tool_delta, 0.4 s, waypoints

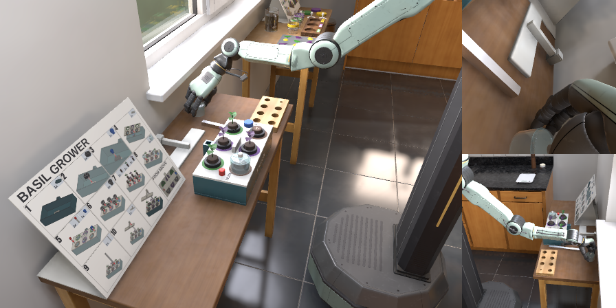R -133 702 1238, -32 91 25, -62 0 -78, 53, tips 19 19 149, 31 91 150, 8 91 150, -13 49 79. Base. Camera 730, 0 60 80, 100 1 0

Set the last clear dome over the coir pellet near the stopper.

R502503479501500502483t501511499i500493499m500495499r500500495 B500500500
